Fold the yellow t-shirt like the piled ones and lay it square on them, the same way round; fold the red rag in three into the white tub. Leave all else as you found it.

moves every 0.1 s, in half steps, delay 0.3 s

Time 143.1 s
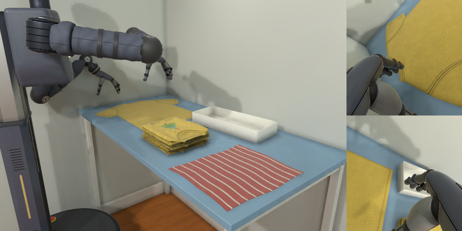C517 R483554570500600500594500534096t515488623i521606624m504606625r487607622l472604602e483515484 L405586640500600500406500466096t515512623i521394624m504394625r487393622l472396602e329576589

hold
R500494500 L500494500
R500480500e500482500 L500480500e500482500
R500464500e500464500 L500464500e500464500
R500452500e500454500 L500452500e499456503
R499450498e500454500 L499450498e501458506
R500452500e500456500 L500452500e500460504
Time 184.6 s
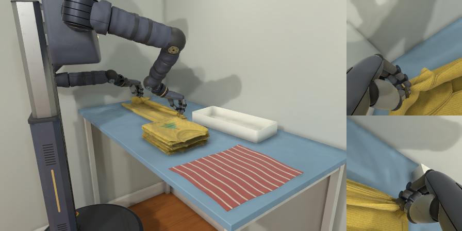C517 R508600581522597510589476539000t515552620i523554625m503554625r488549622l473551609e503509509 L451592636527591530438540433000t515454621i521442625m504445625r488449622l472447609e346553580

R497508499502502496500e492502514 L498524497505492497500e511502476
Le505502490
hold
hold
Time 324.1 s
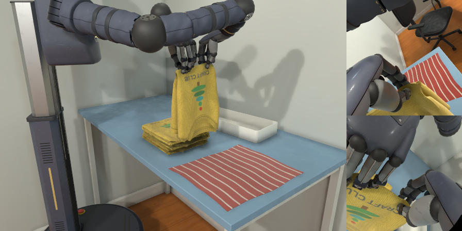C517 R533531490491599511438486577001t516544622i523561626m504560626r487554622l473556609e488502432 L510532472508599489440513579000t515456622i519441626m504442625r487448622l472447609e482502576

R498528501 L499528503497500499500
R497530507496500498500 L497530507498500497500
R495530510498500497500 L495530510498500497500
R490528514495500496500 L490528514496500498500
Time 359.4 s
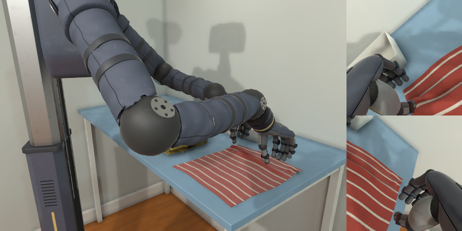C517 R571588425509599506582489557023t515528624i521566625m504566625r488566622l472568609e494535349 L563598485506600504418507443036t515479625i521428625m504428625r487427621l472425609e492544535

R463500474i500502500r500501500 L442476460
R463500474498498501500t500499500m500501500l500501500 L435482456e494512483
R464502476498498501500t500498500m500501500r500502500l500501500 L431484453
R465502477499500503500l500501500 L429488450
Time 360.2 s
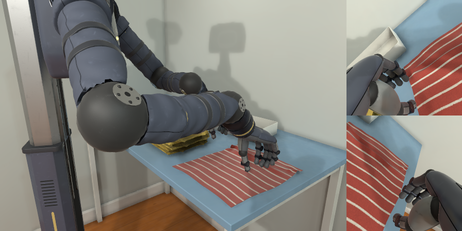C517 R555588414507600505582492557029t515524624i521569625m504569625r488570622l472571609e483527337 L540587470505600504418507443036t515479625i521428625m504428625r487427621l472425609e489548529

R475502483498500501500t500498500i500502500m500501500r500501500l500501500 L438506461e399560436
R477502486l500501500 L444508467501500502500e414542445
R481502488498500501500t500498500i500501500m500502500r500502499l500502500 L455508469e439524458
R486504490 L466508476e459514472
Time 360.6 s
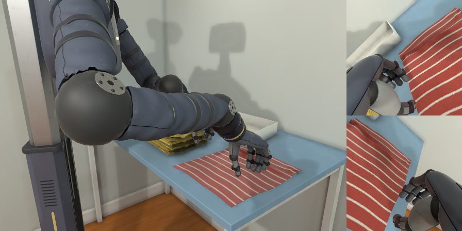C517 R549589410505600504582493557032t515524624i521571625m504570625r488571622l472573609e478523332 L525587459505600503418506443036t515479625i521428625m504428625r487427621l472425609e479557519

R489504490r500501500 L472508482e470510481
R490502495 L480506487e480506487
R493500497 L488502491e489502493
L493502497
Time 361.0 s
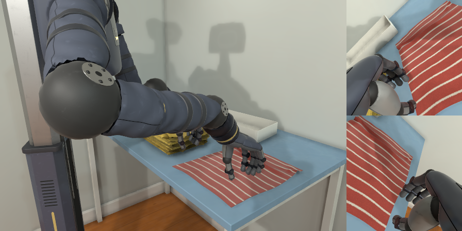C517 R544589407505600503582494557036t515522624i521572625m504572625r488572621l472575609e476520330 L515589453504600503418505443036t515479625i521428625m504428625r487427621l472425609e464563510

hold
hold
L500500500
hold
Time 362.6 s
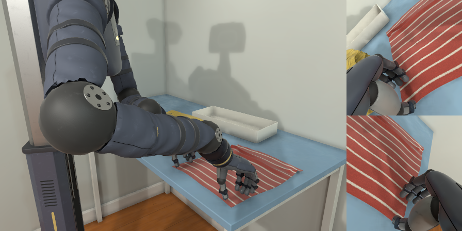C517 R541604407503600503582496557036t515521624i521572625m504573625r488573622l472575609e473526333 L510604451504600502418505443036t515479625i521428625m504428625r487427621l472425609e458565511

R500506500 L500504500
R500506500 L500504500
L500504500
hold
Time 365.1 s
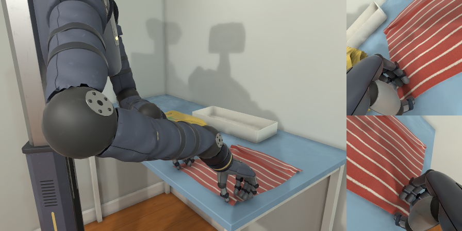C517 R541607407503600502582496557022t516531623i521566625m504570625r488567622l472569609e473528334 L510607451503600502418504443021t516468622i521434624m504431624r487430621l472428609e457565511

R503506501t500503500m500496500r500496500l501496500 L502504503t500497500r500505500l501505500
R503508501r500496500l501496500 L504504502m500503500r500504500l500504500
R503508501500502500500i500496499m500498500r500497500l500496500 L504506502m500502501r500503500l500503500
R503508501r500497500 L504506502t500497499i499504499m500502500r500503500l500503500
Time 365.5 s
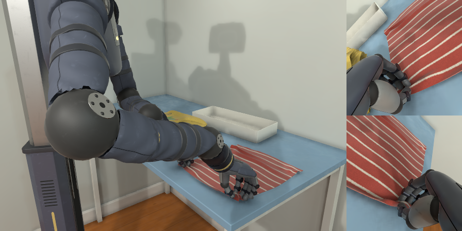C517 R542607407504600503582495557002t517545620i521559623m504564624r488563622l472566609e474529335 L511607452504600503418505443001t517455619i521442623m504437623r487437621l472435609e457565511

R503506501500500500500t500502500i500497500 L504508502t500498500i499503500
Rt500501500l500499500 Lt499499500m500501501l500502500
Rt500501500i500498500m500500501r500499500 Lt499500501i500502500r500501500
Rt500499500r500499500l500498500 L501508502t499502501r500502500l500502500
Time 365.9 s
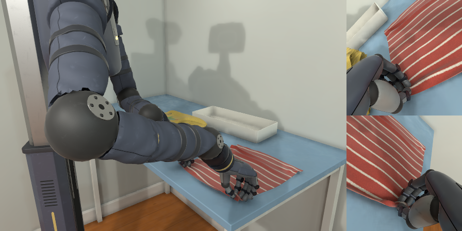C517 R543607408505600503582494557001t516544621i521558623m504561623r488559622l472561609e473530336 L512607452505600503418506443000t517456620i520443623m504440623r487442621l472439609e458565511

R500508500t499497501i500500501r500498500 L501508502501500502500t499504502i501500501
Rt499496502i500501501m500501501 Lt499505502i500499501m500499501r500502500
Rt499496502i500502501 Lt499505502l500501500
Li500498501l500501500
Rt499495502l500499500 Lt500505502
Ri500502501
Rt499494502 Lt500506502m500499501r500501500
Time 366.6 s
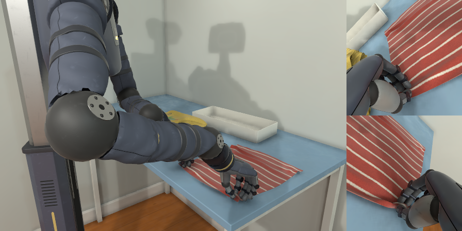C517 R543607408505600503582494557003t516541622i521557624m504561624r488557622l472559609e474530336 L512607452505600503418506443002t516459622i521444624m504441624r487445621l472443609e458565511

Rr500499500 Li500498501l500501500
hold
L502500499500500500500
Ri500502501 L500500500
Rt500494502 L500498500i500499500
L499492498501500502500t499504501i500498500m500499500r500497500l500497500
Rm500500501 L499488498t499506501i500495500m500496500r500493500l500493500
L499492498t500507500i500493500m500494500r500492500l500491500
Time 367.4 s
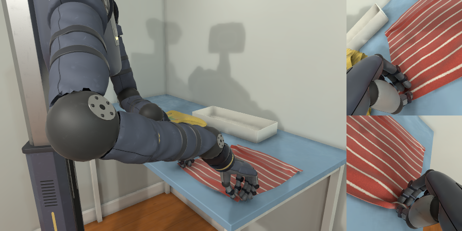C517 R543607408505600504582494557004t516541622i521557625m504561624r488556622l472558609e474530336 L512607452505600503418506443007t516463623i521442625m504440625r487445621l472444609e458565511

R498510497l501499500 L497496499t500505500i500495500m500496500r500492500l500493500
Rr500499500 L494498499t500506500i500495500m500495500r500492500l500492500
L493500497i500496500m500496500r500493500l500494500
L492500495499500503500t500505500i500495500m500495500r500494500l500494500
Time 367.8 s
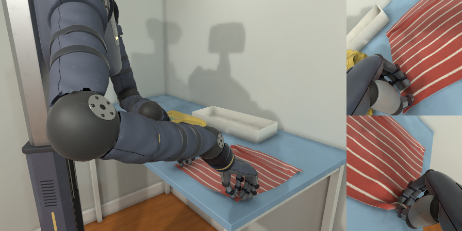C517 R543607408505600504582494557004t516540622i521558625m504561625r488556622l472558609e474530336 L512605452505600503418506443017t515469624i521437625m504437625r487440621l472437609e458565511

L491502496t500504500i500496500m500496500r500496500l500496500
L492504498t500504500i500496500m500496500r500497500l500496500
L493504497r500498500
L496504498
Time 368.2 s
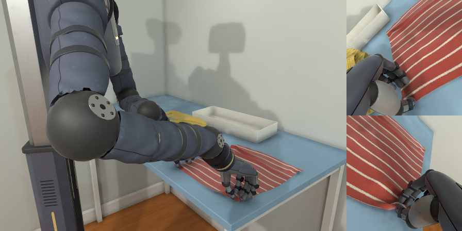C517 R543607408505600504582494557004t516540623i521558625m504561625r488555622l473557609e474530336 L510605452504600503418505443028t515474624i521432625m504431625r487431621l472429609e457565511

L496504498
L497506499501500502500
L500508500
L502508499
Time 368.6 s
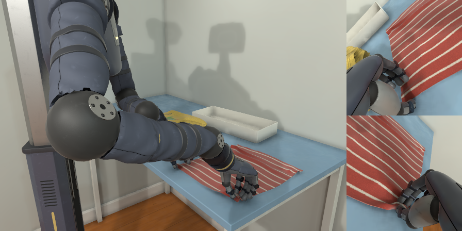C517 R543607408505600504582494557004t516540623i521558625m504561625r488555622l473557609e474530336 L508605451504600503418505443036t515478624i521428625m504428625r487428621l472425609e456565511

L502508499
hold
hold
Rt499498501i500500499m500499500 Lt501500500r500501500l500501500
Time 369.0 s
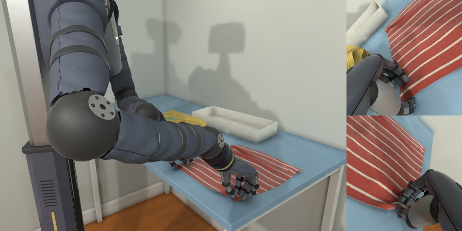C517 R543607408505600504582494557004t516540623i521558625m504561625r488555622l473557609e474530336 L508606451503600503418504443036t514478624i521428625m504427625r487427621l472425609e456565510

R498508497500500500500t500507498i500495498m500497499 L504506502t501495500i500502500m500501500
R498508497502500499500t502517493i500489496m500494498 L504504502t502490499i500504500m500502500r500503500l500503500
R498506497t503523489i499487495m500493497 L505504504t503482496i500508498m500504499r500502500
R499506498502500499500t503522489i499487495 L506504506t502483496i500508498m500505499r500503500l501503500
R499506498502500496500i499486495m500494498r500499500l500499500 L505502504t501486496i500508498m500506499r500505500l501505500
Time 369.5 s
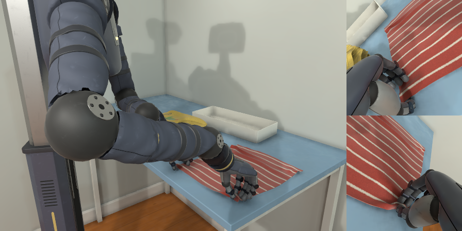C517 R543607408506600504582493557001t516542622i521557624m504559624r488555622l473557609e473530336 L508606451503600503418504443034t514478624i521429625m504428625r487428621l472426609e456565510

Rt503522489 L504502502t500494499r500505500l500505500
R499504498502500499500 L504502502501500497500t500496499i500504500m500503500r500505500l500505500
R499506498502500499500t503523489i499485494m501493498r500499500l500498500 L504504502m500503500r500504500l500504500
L504504502502500496500t500499500r500504500l500504500
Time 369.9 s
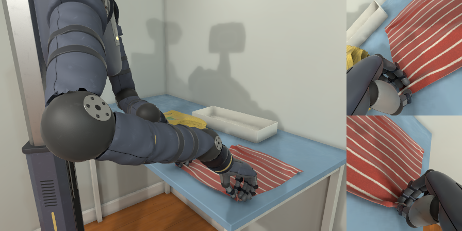C517 R543607408508600506582490557000t516544622i521557625m504558624r488554622l473557609e472530335 L509607452503600503418504443007t516458620i521438623m504434624r487433621l473431609e456565511

Ri499484494r500499500 Li500501500m500502500
R500506500500500500500m500493497r500499500 L503502501502500496500i500501500r500502500l500502500
Rt503523488 L503504501504500495500t500497500i500502500m500501501r500502500l500502500
Rt503524488i500483493m500493497r500499500l500499500 L503504501504500495500i500503500m500501501
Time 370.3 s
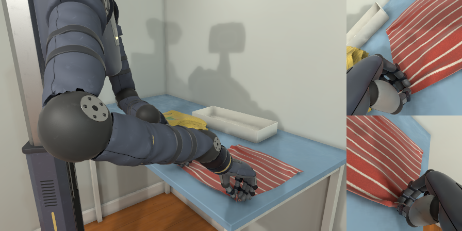C517 R543607408509599507581489557000t516544622i520557625m504557625r488553622l473555609e471530335 L510607453505600504418507443002t516456620i521441623m504438623r487438621l472436609e456565511

L504504502504500495500t501493498i500505499m500502500r500502500
Rm501493497 L504504502504500495500t501492497i500506499m500503500r500502500l500502500
Rr500499500 Lt501490496i500507498m500504499r500502500l500502500
L501504502502500499500t501488495i500508497r500502500l500502500
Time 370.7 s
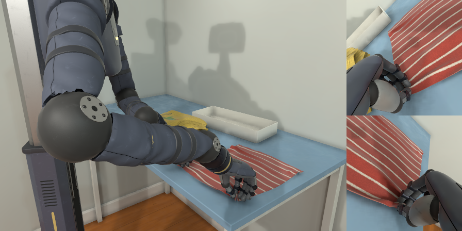C517 R543607408509599507581489557000t516544622i522557625m504556624r488552622l473554609e471530335 L510607453509599507418511443000t516456621i521442624m504440624r487440621l472439609e456565511

L501504502502500499500t501485493i499511496m500504499r500502500l500502500
Lt502482492i499512496m500504499
Lt502482491i499513496l500502500
L501506502t502481491i499514495m500504499r500502500
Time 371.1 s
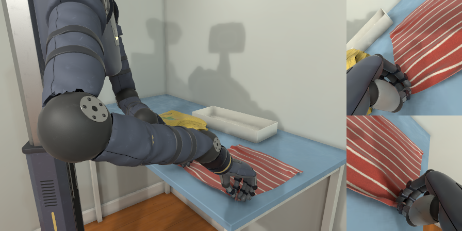C517 R543607408509599507581488557000t516545622i523556625m504555624r488551622l473553609e471530335 L511607453511599508419514443000t517455621i521442624m504443623r487443622l472441609e456565511

Lt502480490i499515494m501505498l500502500
L501504502r500502500
Li500516494
Lr500501500
R499504498
Ll501501500
R500506500
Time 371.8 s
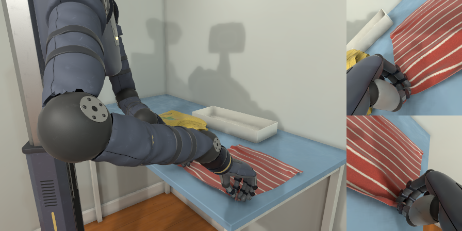C517 R543607408509599507581488557000t516545622i523556625m504555624r488551622l473553609e471530335 L511607453512599509419515443000t516454621i521442625m505445623r487446622l472444609e457565510

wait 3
R500498500498500501500 L501498502
R500490500498500504500 L502490503498500504500
R504484502496500505500 L505484504496500505500m500505498
R506478506494500506500 L505478504494500506500t502479489
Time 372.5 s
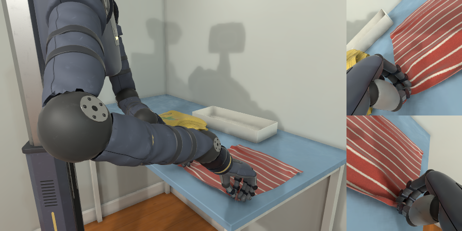C517 R543607408509599507581489557000t516545622i523556625m504555624r488551622l473553609e471530335 L511607453512599509419515443000t516454621i522442625m505445623r487447622l473445609e457565510

R507476507494500506500 L506476506495500508500
R511474507495500508500 L510476508495500508500r500501500
R514476508494500509500 L514476508494500509500
R515476509494500509500 L516476511494500509500
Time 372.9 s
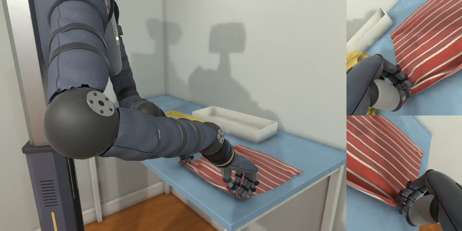C517 R544603408505600504582494557000t516545622i523556625m504555624r488551622l473553609e473529335 L512603454508600506418509443000t516454621i522442625m505446623r487447622l473445609e457565511

R517476516493500511500 L518476514493500511500
R519476516493500511500 L521478515493500511500
R525478517493500511500 L525480517493500511500
R528482518491500512500 L526480519491498512500
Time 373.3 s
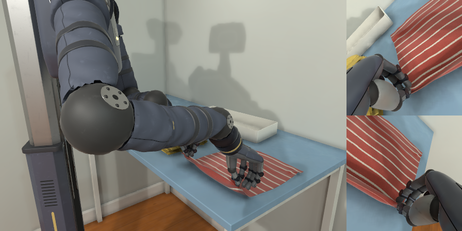C517 R547598410499600499582502557000t516545622i524556625m504555624r488551622l473553609e479528335 L514598456501600501418502443000t516454621i522442625m505446623r487447622l473445609e459565513

R529484520491500512500 L529482520491498512500e522494512
R530486521490500511500 L530486521491500512500
R530488521490500511500 L533488522491500512500
R530490521491500512500 L533492522490500514500
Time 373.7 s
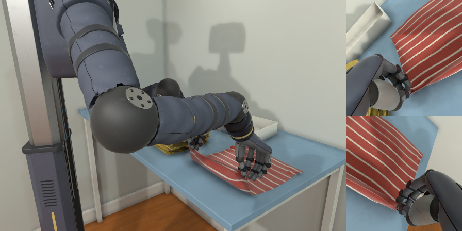C517 R552594414490599493581513557000t516545622i524556625m504555624r488551622l473553609e487530340 L519594459491600495419490442000t516454621i522442625m505446623r487447622l473445609e462564514

R533494522491502512500 L533494522490500514500
R533498522491500512500 L531498523491500512500
R530500521491500512500 L530502521490500511500
R526502519492500510500 L526504519492500510500
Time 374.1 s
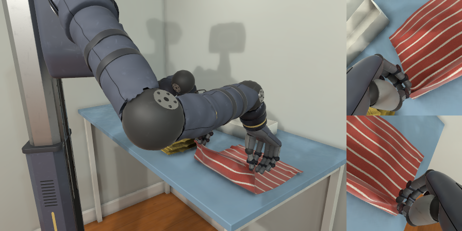C517 R558591418481597487580524555000t516545622i524557625m504555624r488551622l473553609e496532348 L526591464482598488420478444000t516454621i522442625m505446623r487447622l473445609e466562516

R522506517492500510500 L522504517493500511500
R520508513494500509500 L520504513492500510500t503480490
R512504509496500505500 L512504509
hold
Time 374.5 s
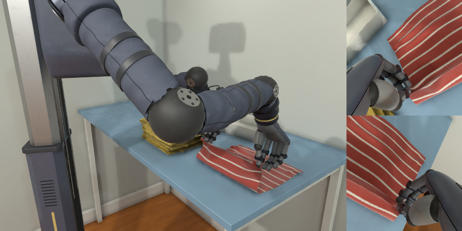C517 R564592422472594481577534554000t516545622i524557625m504555624r488551622l473553609e505534358 L532592468473595482423467445000t516454621i522442625m505446623r487447622l473445609e470561517

Li498516494l500501500
Lt503480489m500505498
Lt503479489
Lm500505498r500501500
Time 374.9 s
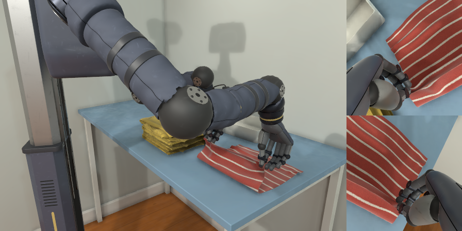C517 R566592424469592478576538553000t516545622i524557625m504555624r488551622l473553609e508534363 L534592469470593479424463447000t516454621i522442625m505446624r487447622l473445609e471560518

Li499517493
R500500500 L500500500499500503500m500505498e506496506
R504502502498500504500 L504502502498500504500e514494510
R508506505495500508500 L509506506497500507500l500501500e518490514
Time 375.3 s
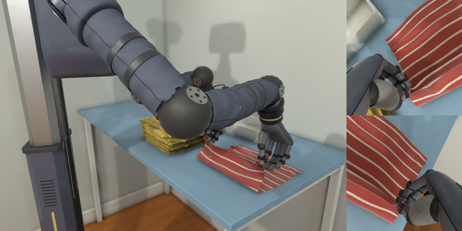C517 R566592424469592478576538553000t516545622i524557625m504555624r488551622l473553609e508534363 L534592469470593479424463446000t515454621i521442625m504446624r487448622l473446609e471560518

R512510509493500511500 L515512509493500511500e523486518
R516514511490500514500 L519514512488500515500e528482523
R520520513487500517500 L519520512486500518500e531482523
R520524513485500521500 L520524513485500521500t504478489e532480520
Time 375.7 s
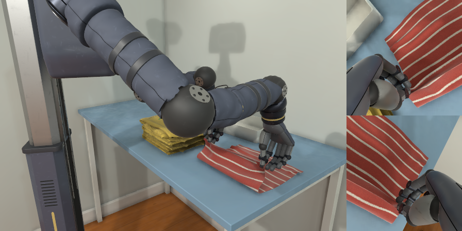C517 R567593424465591476574542552000t516545622i524557625m504555624r488551622l473553609e510534365 L535593470466591477425459447000t515454621i520442625m504446624r487448621l473447609e474559520

R519526512485500521500 L519526512483500522500e532478518
R515526509486500518500 L518526510485500521500e531478516
R510526508487500517500 L514526510487500517500m501506497r500501500e527480514
R509520506490500514500 L510522508488500515500e522482512
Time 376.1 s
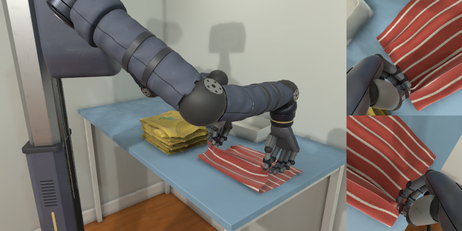C517 R571597426453582468567557547000t516545622i524557625m504555624r488551622l473553609e517533377 L539597472453582468433443452000t515454622i520442625m504446624r487448621l473447609e480555524

R505514504494498509500 L505516504492500510500e517486508
R501508502496498505500t502521490i496484494 L503508501496500505500t503480490i499517494m500505498r500499500e510490505
Rt501511495i497490496m500498499r500503500l500503500 Lt502490495i500511496m500501499r500497500l500497500e505496504
R499498498t499495501i498500499m500504501r500507500l499508500 L496498498t501506501i501501499m500495501r500492500l500492500
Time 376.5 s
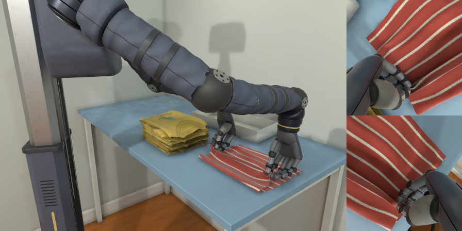C517 R573602428443572461559569541000t516545622i524557625m504555624r488551622l473553609e523531391 L541602473443572461441431459000t515453622i520442625m505446624r487449622l473447609e486551527

R498496497t500487502i499504499m500506501r500507499l499509500 L496496498t500514502i501496499m500492501r500490500l500493500
R496494498t500485503i499505500m500507501r500508500l500508500 L496496498t500515503i500495500m500492501r500492500l500492500
R496496498t500486502i500507501m500506501r500507500l501506500 L497496499t500513502i500493501m500494501r500493500l500493500
R496496498i500506500m500506500r500508500l501506500 L497496499t500508501i500494501m500494501r500494500l500493500
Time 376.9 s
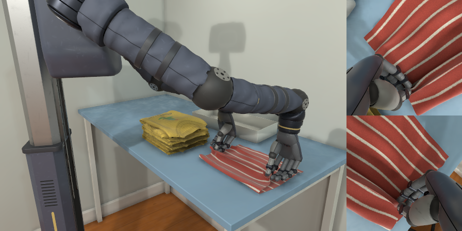C517 R572603427442571460558570541000t515544622i521558625m504557624r488556622l472558609e524531394 L541603473442571460442430459000t515456622i521443625m504444624r487444621l473442609e487549528

Ri500504500 L496496498t500504500m500496500l500495500
R496496498t500496500i500504500m500504500r500505500l500505500 L496496498t500504500i500495500m500495500r500495500l500495500e504494507
R496496498t500497500 L496496498i500497500e505494508
R496496498t500496500i500504500m500504500r500504500l500505500 L497494499t500505500i500496500m500496500r500496500l500495500
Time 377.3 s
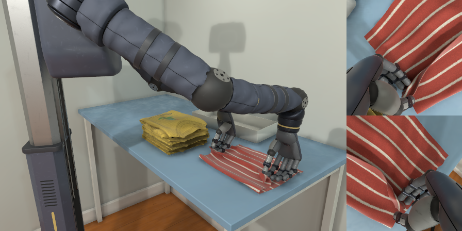C517 R572602427442571460558570541022t515528625i521565625m504565625r488565621l473567609e523531392 L541602473442571460442430459021t515471625i521435625m504435626r487435621l473433609e487550528

R496496498l500503500 L496496498i500497500r500497500
R496496498t500496500i500505500m500505500r500505500l500504500 L496496498t500505500i500496500m500496500r500496500l500496500
R496496498i500503500 L495496496t500503500i500497500l500497500
R496496498t500495500i500505500m500505500r500505500l500504500 Lt500504500i500496500m500496500r500496500l500496500e506494506
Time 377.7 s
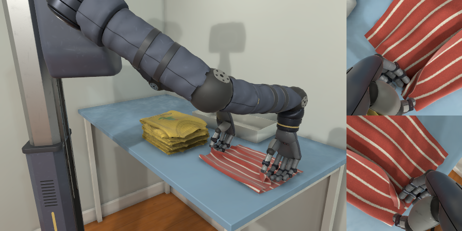C517 R571601426442571460558570541030t515524625i521569625m504569625r488570621l473572609e523531391 L540601472442571460442430459030t515476624i521431626m504430626r487430621l473428609e488549530

R496496498i500503500m500503500l500503500 L496496498t500503500i500497500m500497500r500497500
hold
hold
hold
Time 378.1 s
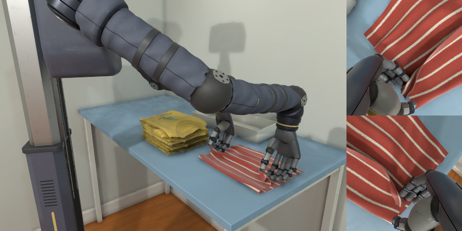C517 R570600426442571460558570541039t515520624i521574625m504574625r488575621l473576609e522531389 L539600472442571460442430459039t515480624i521426626m504426626r487426621l472424609e488549530

hold
R500498500501500497500r500499500 L500500500502500499500m500501500r500501500
R500498500502502496500t500499500r500501500l500501500 L500498500502500496500i500499500m500499500r500499500l500499500
R500498500506502491500 L500498500506500491500
R500498500509500488500t500498500i500502500m500502500r500502500l500503500 L500498500509500488500t500502500i500498500m500497500r500497500l500498500
R499498498511500484500l500502500 L500498500511500484500m500498500r500498500
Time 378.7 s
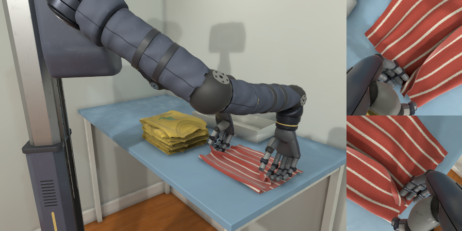C517 R570600426443572460559569541042t515518624i521575625m504575625r488576621l472577609e522531388 L539600472443572460441430459042t515481624i521425626m504425626r487425621l472423609e488548531

R498498501513500480500t500497500i500504500m500504500r500503500l500503500 L500498500515500479500t500504500i500497500m500497500r500497500l500497500
R500500500516500476500t500497500 L499498498516500476500l500497500
R500502500519500474500t500496500i500503500m500503500r500503500l500503500 L499500498517500475500t500503500i500497500m500497500r500497500l500497500
R499502498521500473500i500503500m500503500r500503500l500503500 L500502500519500474500t500503500i500497500m500497500r500497500l500497500
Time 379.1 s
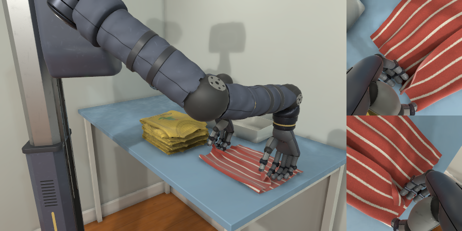C517 R571600426451580466566560545045t515517624i521577625m504577625r488578621l472580609e519533382 L539600472451580466434440454045t515483624i521423626m504422626r487422621l472421609e487549532

R499502498519500474500t500497500i500503500m500503500r500503500l500503500 L500502500521500473500t500503500i500497500m500497500r500497500l500497500
R500502500519500474500t500497500i500503500m500503500r500503500l500503500 L500502500519500474500t500504500i500496500m500497500r500497500l500497500
R500504500519500474500t500496500i500503500m500503500r500503500l500503500 L500504500519502474500m500497500r500497500l500497500
R500506500517500475500i500503500m500503500r500503500 L499506503517502475500t500504500i500497500m500497500r500497500l500497500
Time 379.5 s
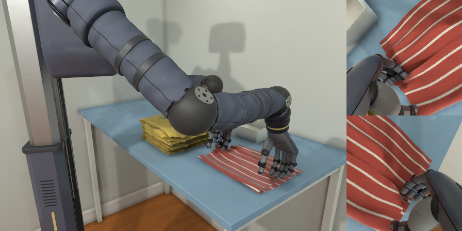C517 R571600427468592478576539552053t515513624i521581625m504581625r488581621l472584609e512536371 L540600472468592478425461447053t515487624i521419626m504419626r487419621l472417610e485550532

R500504500515500479500t500497500i500503500m500503500r500503500l500503500 L500506500514500477500i500497500m500497500r500497500l500497500
R501504502513500483500e478502476 L501504502512500481500t501503500
R501506502510500486500t501498500i500502500r500502500 L501504502510500486500i500498500m500498500r500498500e503500498
R500504500508500490500m500501500 L501504502508500490500
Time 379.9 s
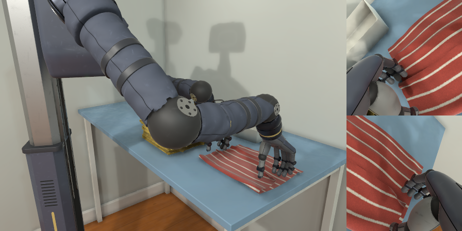C517 R572601427487599490581516556061t515509625i521585625m504585625r488585621l472587609e504539363 L541602473486599491419483444061t514491624i521416626m504415626r487415621l472412609e484551532

R500502500505500492500
L499502498501500497500
L500500500
hold
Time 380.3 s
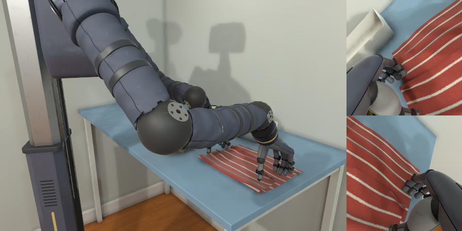C517 R573602428496600498582505557065t515507625i521587625m504586625r488587621l472589609e500540359 L542602473496600498418495443065t515493625i521413626m504413626r487413621l472411609e484551532

hold
R497498499r500498500l501498500 L497498499r500502500l501502500
R495496496t500506500i500497500m500498500r500496500l501496500 L495494496502500499500t500494500i500502500m500502500r500504500l501504500
R491490494502500499500t500503500m500497500l500499500 L491490494t500497500i500503500m500503500l500501500
